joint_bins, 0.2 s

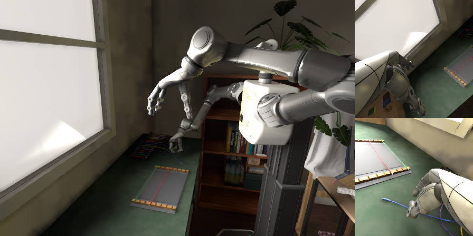R joints 31 80 -80 113 32 -9 59, 484 -331 55, -13 29 -95, 91 41 0, 4, tips 17 36 123, 18 66 124, 7 47 80, -11 44 71. L joints 55 112 -26 130 108 -65 27, 482 380 548, 0 1 -100, -94 34 0, 104, tips 9 10 133, 25 -112 135, 6 -113 135, -11 -113 131. Torso joints 829. Base. Camera 451 1007 718, 2 -96 -29, -100 -3 2

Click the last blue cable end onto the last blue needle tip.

141 126 109 130 133 135 114 8 128 128 128 128 128 128 128 128 128 128 128 128 128 129 128 128 128 128 128 255 128 128 128 128 128 128 128 128 128 128 128 128 128 128 128 128
